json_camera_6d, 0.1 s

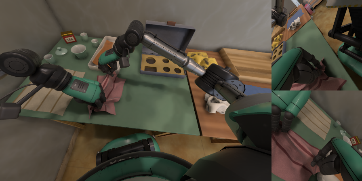R -120 -80 441, -6 48 88, -99 -10 -1, 0, tips 10 57 115, 20 39 121, 4 66 123, -12 53 122, -28 55 109. L -157 58 361, -6 50 87, -99 -11 -1, 0, tips 15 -45 124, 22 -57 126, 1 -50 126, -12 -47 122, -28 -49 109. Base. Head -15 47. Camera 421, 6 -50 -87
{"right": {"position": [-0.120, -0.080, 0.441], "rotation": [-0.085, 0.873, -0.481, -0.995, -0.103, -0.011], "gripper": 0.000, "thumb": [0.010, 0.057, 0.115], "index": [0.020, 0.039, 0.121], "middle": [0.004, 0.066, 0.123], "ring": [-0.012, 0.053, 0.122], "little": [-0.028, 0.055, 0.109]}, "left": {"position": [-0.157, 0.058, 0.361], "rotation": [-0.090, 0.861, -0.500, -0.994, -0.110, -0.010], "gripper": 0.000, "thumb": [0.015, -0.045, 0.124], "index": [0.022, -0.057, 0.126], "middle": [0.001, -0.050, 0.126], "ring": [-0.012, -0.047, 0.122], "little": [-0.028, -0.049, 0.109]}, "base": [0.000, 0.000, 0.000], "head": [-0.262, 0.820]}

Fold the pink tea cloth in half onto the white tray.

{"right": {"position": [-0.117, -0.093, 0.426], "rotation": [-0.095, 0.882, -0.461, -0.994, -0.111, -0.007], "gripper": 0.000, "thumb": [0.018, 0.071, 0.107], "index": [0.018, 0.027, 0.113], "middle": [0.004, 0.064, 0.122], "ring": [-0.012, 0.053, 0.122], "little": [-0.028, 0.055, 0.109]}, "left": {"position": [-0.153, 0.045, 0.347], "rotation": [-0.079, 0.860, -0.504, -0.995, -0.100, -0.015], "gripper": 0.000, "thumb": [0.021, -0.079, 0.102], "index": [0.020, -0.035, 0.116], "middle": [0.005, -0.038, 0.119], "ring": [-0.012, -0.047, 0.121], "little": [-0.028, -0.050, 0.109]}, "base": [0.000, 0.000, 0.000], "head": [-0.262, 0.820]}
